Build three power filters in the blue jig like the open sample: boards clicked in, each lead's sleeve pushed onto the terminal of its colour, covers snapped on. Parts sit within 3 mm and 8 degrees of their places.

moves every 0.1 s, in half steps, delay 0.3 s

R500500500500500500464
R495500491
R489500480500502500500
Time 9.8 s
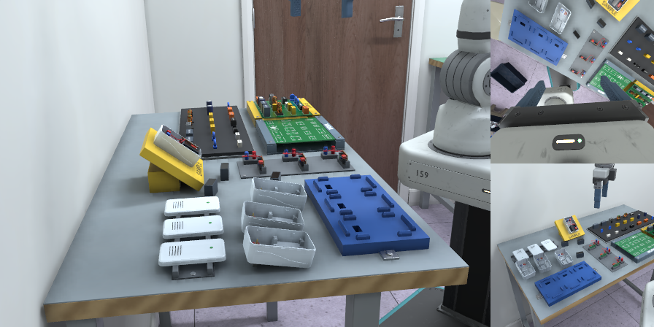C520 R535513484500600500433500574110e623450514

R475502459500508502500
R461502436499514504500
R452514418499522508500
R445532409498528510500
R450556414498534512500
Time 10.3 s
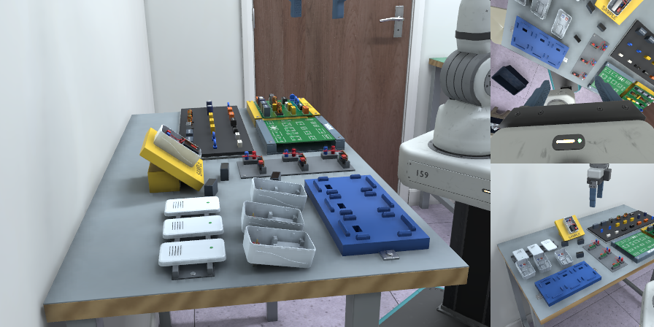C520 R531514477499600500437499577080e617450511

R454576425496536511500
R465592443496538511500
R473602459494538513500
R479610470494538513500
R486614477494536511500
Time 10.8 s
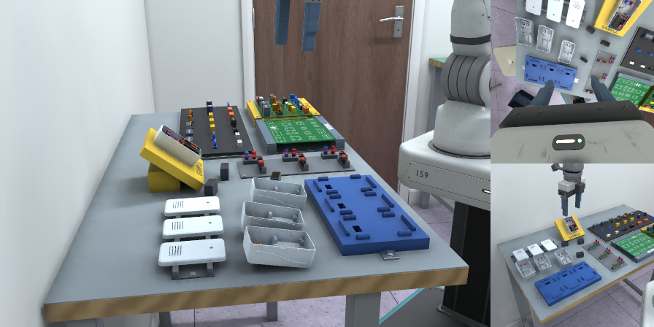C520 R519528457490599500462496592074e603452502

R490612486494530509500
R495602493494524509500
R498580498495518507500
R500556498497510504500
R500530498498504502500
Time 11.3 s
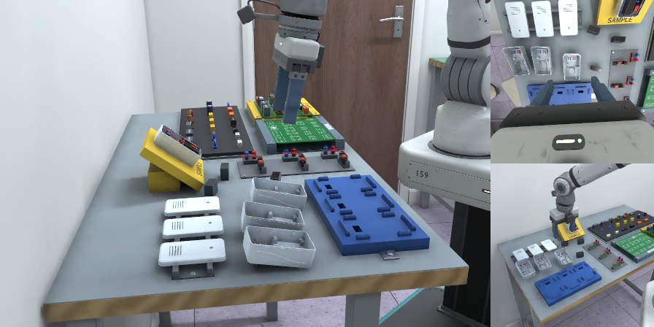C520 R515556451481598499490499599074e595455496

R500512500
hold
hold
hold
R500504500
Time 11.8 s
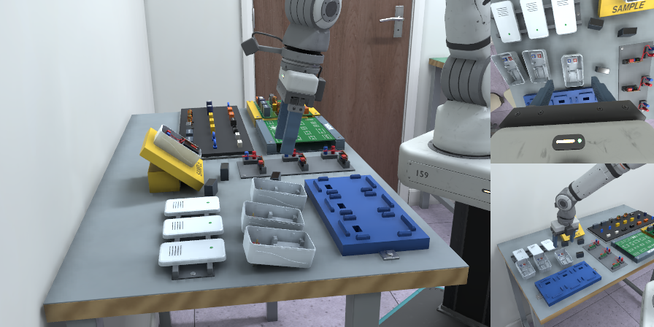C520 R515564451479598499495500600074e593457494

R500518500e500518500
R500536500e500536500
R500548500e500548500
R500548500e500546500
R500542500e502544500
R500528500e504534503
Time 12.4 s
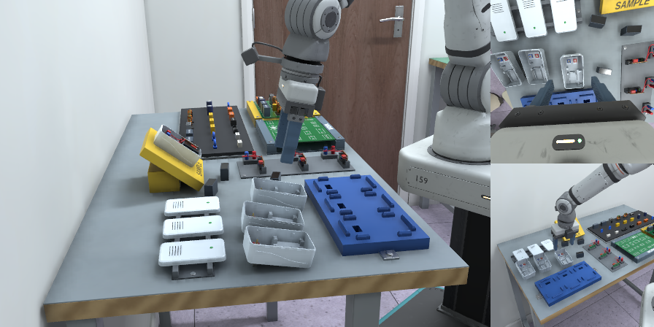C520 R515571451479598499495500600074e592463494

hold
hold
hold
hold
hold
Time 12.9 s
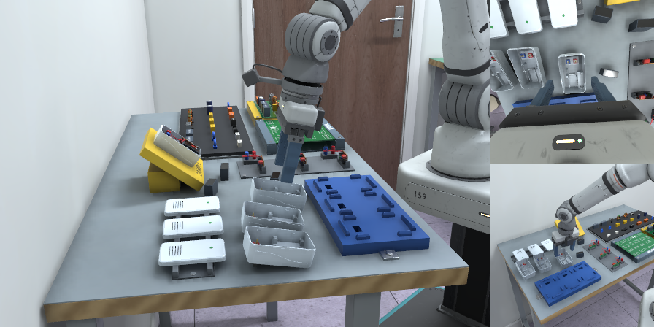C520 R515577451479598499495500600074e593469494

R498510502
R496522501
R491538503
R489548502
R492546501
R494534501
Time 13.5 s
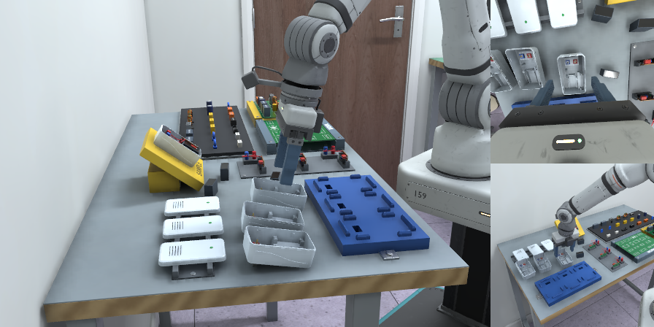C520 R514579451479598499495500600074e591470493

hold
R498504502
R500500500
hold
R500500500500498500479
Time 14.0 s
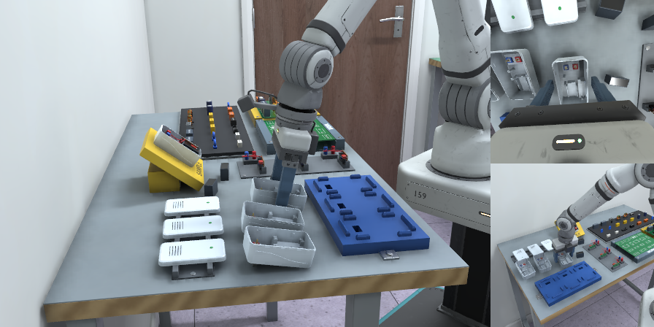C520 R512588451479598499495500600074e586473490

hold
hold
hold
hold
hold
R500498500
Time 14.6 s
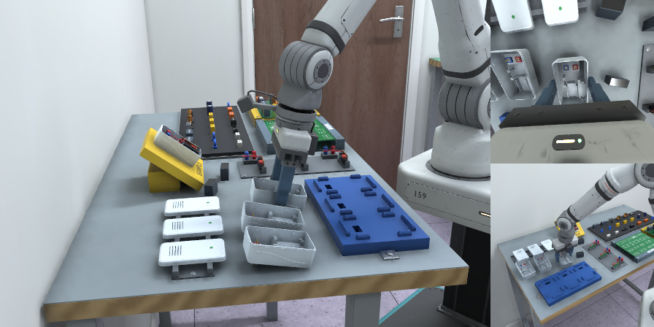C520 R512588451479598498494500600056e586473490

R500486500
R500470500
R506446501500500498500
R517430505501500496500
R548426515500498490500
R581438525501498484500
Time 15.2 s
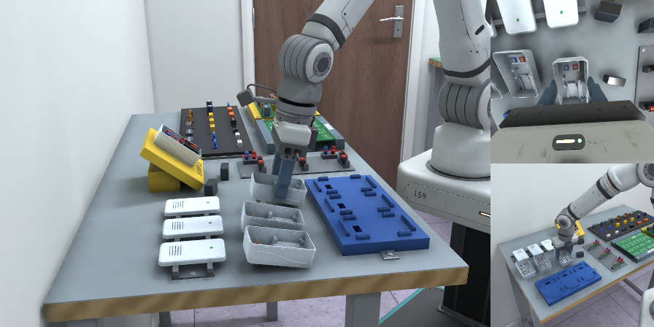C520 R512582451479598499494500600056e589471492

R608464533502498480500
R615492537504496478500
R606518535503496480500
R585532527501498484500
R554538516500498490500
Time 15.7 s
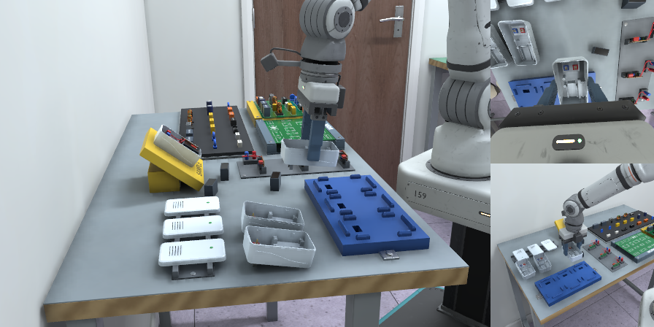C520 R533570458492600499492500600056e604465502

R525532507
R508520501
R502508502500500498500
hold
hold
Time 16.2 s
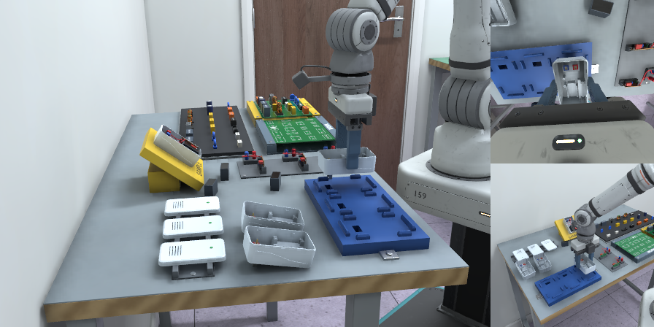C520 R545577461499600500490500599056e608464503

R498510502
R498520502502500500500
R497530504
R498530502502498500500
R500526502
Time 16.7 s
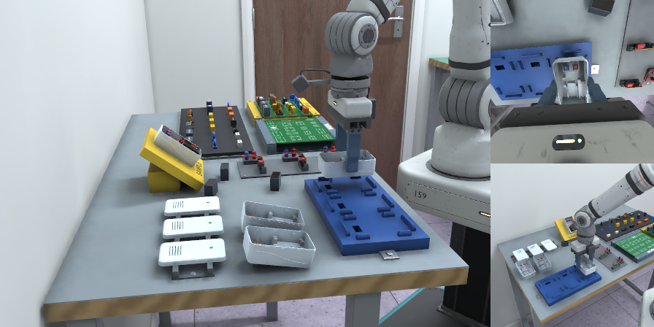C520 R545579462500600500490500600056e607464503

R500520500
hold
hold
hold
R500500500500500500518
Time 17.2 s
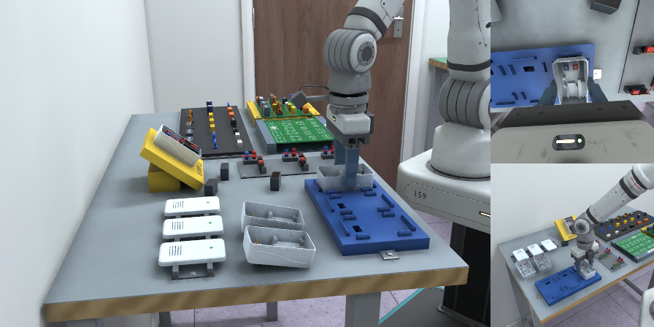C520 R544586462500600501489499599056e602466500

hold
hold
hold
hold
hold
R500492500
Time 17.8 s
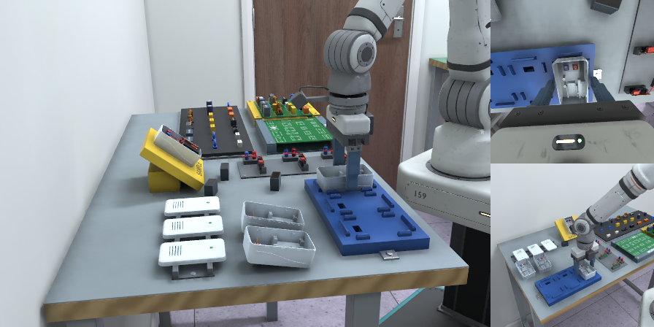C520 R544586462500600501489499599074e602466500

R500478500
R490464488500502502500
R471454468499502504500
R445462442501504508500
R423480417500506514500
R410496403499508518500
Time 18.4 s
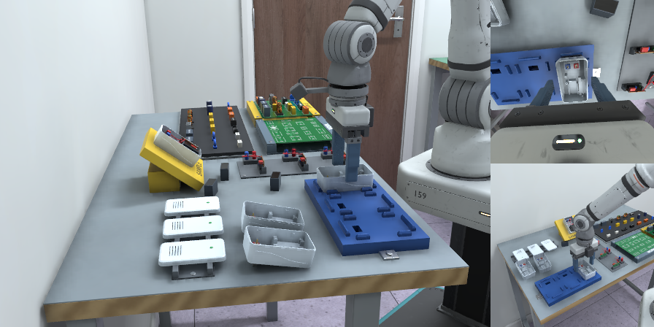C520 R542579459499600501490499600074e604465501

R404500398497510520500
R409500405497508520500
R420500413497506516500
R435500432498504512500
R454500451499504508500
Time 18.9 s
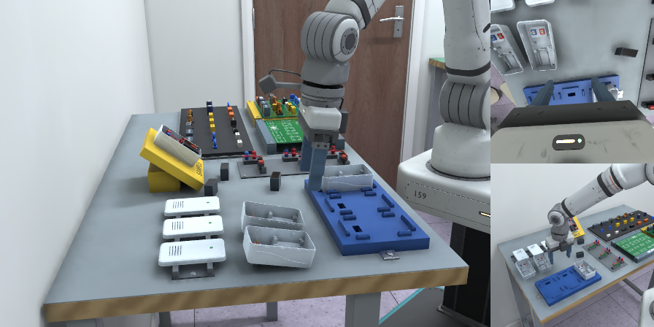C520 R521576436485599500497499600074e591471487

R474500473
R490500488
hold
hold
hold
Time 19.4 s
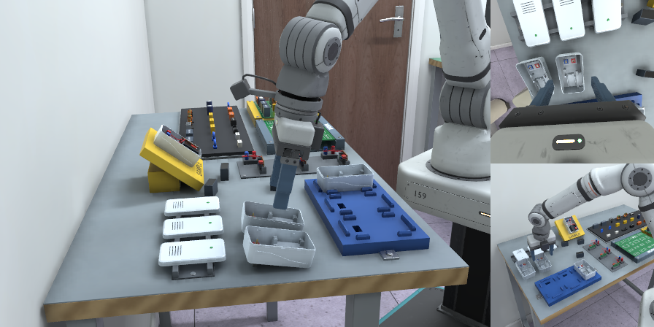C520 R510577425479598500500500600074e585477479

R500510502
R496522501500498502500
R492540501498496500500
R490548500498496500500
R492544501
R494532499
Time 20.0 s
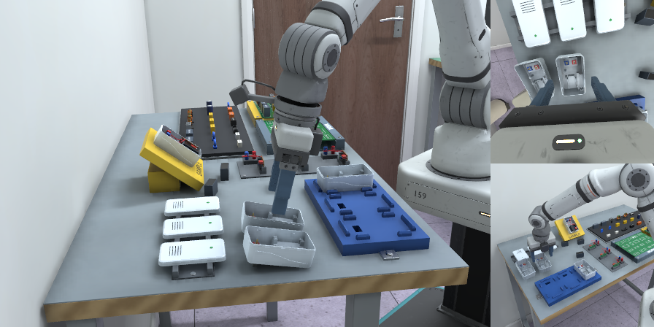C520 R510581425479598500498500600074e583478478

R498516500
hold
hold
hold
R500500500500500500479
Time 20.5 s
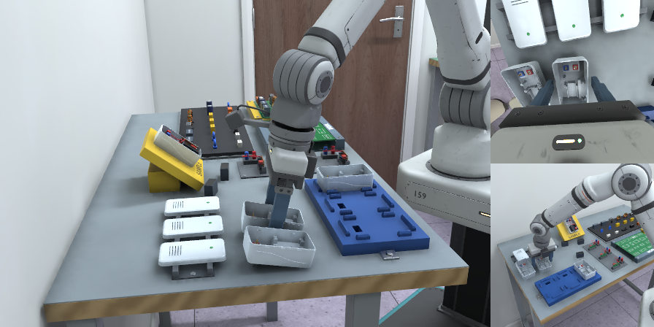C520 R508588425479598499498501600074e580480476

hold
hold
hold
R500496500
R500484500
R500466500
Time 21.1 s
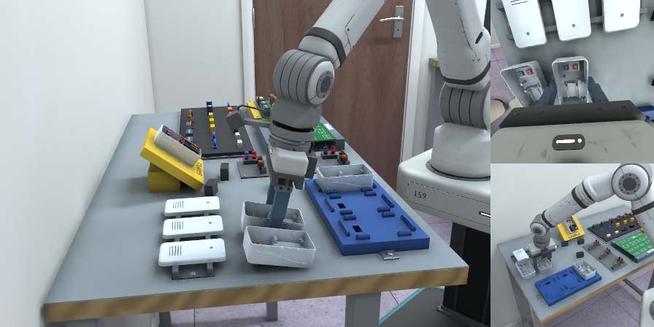C520 R508588425479598499498501600056e580480476

R508438503500498498500
R523418510501498494500
R561424525502496488500
R597446539501494484500
R621474550502494480500
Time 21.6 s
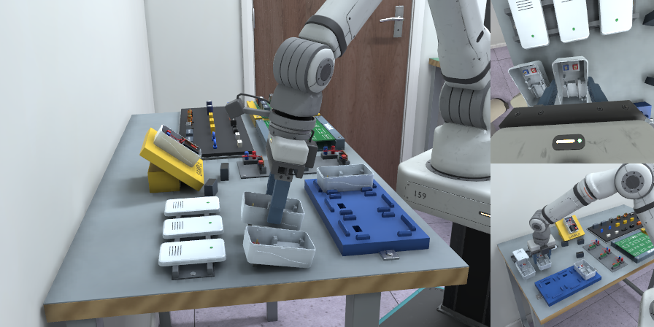C520 R509579426480598499497500600056e584477480

R627494553502494480500
R618516547503494482500
R599530540502494486500
R563538525502498490500
R530536513
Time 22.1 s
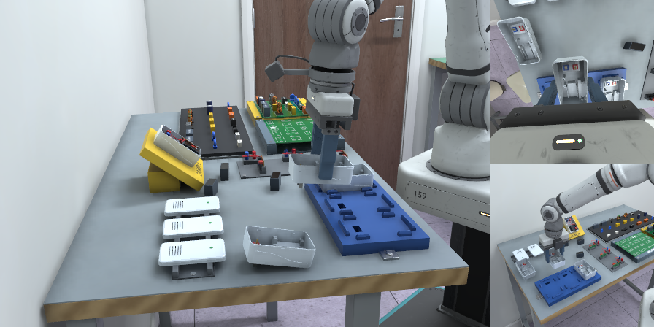C520 R532570435492600499493500600056e597469490

R509522504501500496500
R504508503
hold
R500500500
R500502500
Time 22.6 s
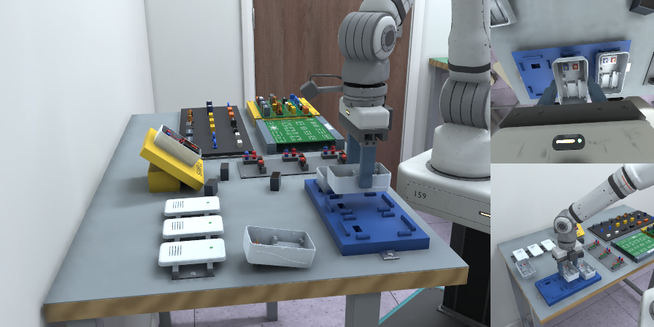C520 R546578441500600500490500600056e602467493

R502512500
R504522501
R504530501
R502530500
R500526500
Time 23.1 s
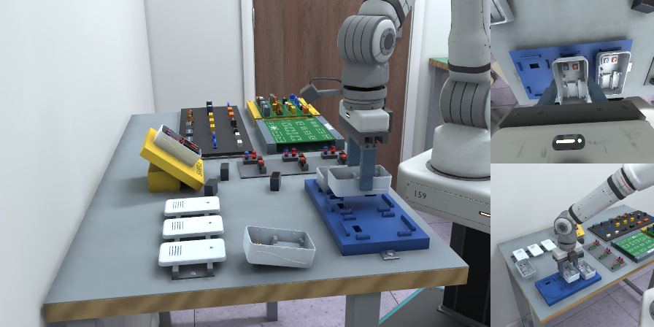C520 R546580441500600500490500600056e601467493

R500520500
R502512500
R502504500
hold
hold
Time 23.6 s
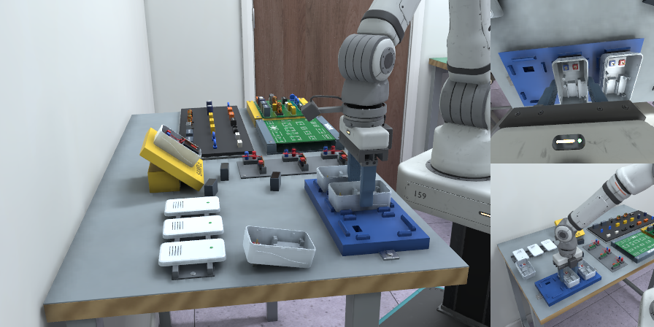C520 R547586441500600500490500600056e599468490

R500500500
hold
hold
hold
R500500500500500500518
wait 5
R500494500
